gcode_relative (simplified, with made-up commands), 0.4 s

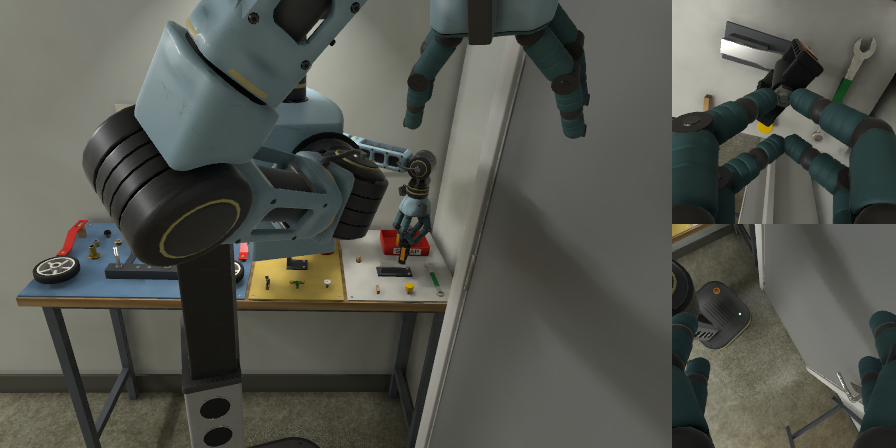R 140 -399 657, 43 29 -86, 71 -70 12, 112, tips 19 -66 131, 19 66 131, -19 66 131, -19 -66 131. L 468 233 135, 1 1 -100, 100 2 1, 8, tips 18 12 130, 19 -12 130, -19 -6 128, -19 7 128. Base. Camera -113 -715 731, 31 83 -46, 95 -32 6

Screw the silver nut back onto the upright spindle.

T2 G91 G1 X-12.9 Y9.2 Z0.6 A0.0 B0.6 C-48.9 S0.0
